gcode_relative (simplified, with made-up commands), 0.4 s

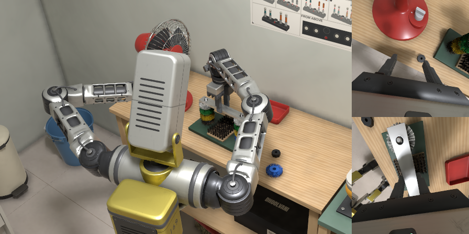R 545 7 132, -1 0 -100, 95 -32 0, 31. L 483 248 88, 49 0 -87, 0 -100 0, 68. Base. Camera -787 -562 1247, 68 40 -62, 42 -90 -11

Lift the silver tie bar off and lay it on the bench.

T1 G91 G1 X1.9 Y-14.0 Z30.2 A0.0 B0.0 C0.0 S0.0
T2 G91 G1 X6.2 Y-95.0 Z7.5 A0.1 B-0.5 C6.0 S67.7
